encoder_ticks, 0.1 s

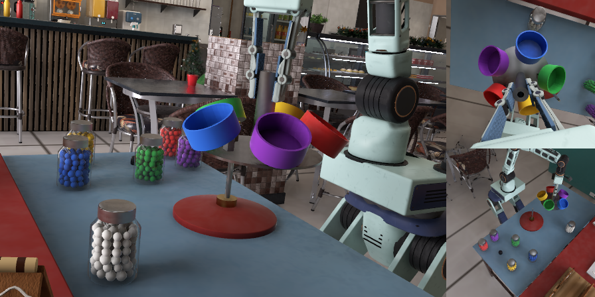R joints -3 12 17 90 -3 78 -11, 467 132 306, 0 1 -100, 51 -86 -1, 29. Torso joints 286. Base. Camera 941 788 383, -51 -83 -23, -86 50 11
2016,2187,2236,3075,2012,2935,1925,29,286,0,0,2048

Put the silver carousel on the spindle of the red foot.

2069,2134,2217,3102,2024,2962,1800,0,286,0,0,2048
